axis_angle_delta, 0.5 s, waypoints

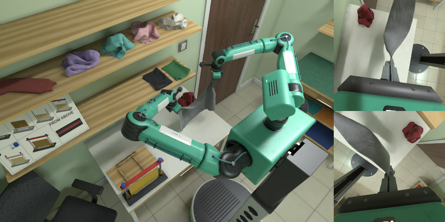R 537 -201 423, -1 0 -100, 76 -65 -1, 2. L 555 90 346, 0 -37 -93, -100 -1 0, 2. Base. Camera -85 673 1405, 50 -39 -77, -63 -78 -1

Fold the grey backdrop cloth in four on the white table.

right position: -0.5 -1.1 -3.0; rotation: 0.00 0.01 1.00 17.8; gripper: 0.0
left position: -0.3 0.7 0.8; rotation: 0.98 -0.04 -0.20 10.7; gripper: 0.0
base: 0.0 0.0 0.0
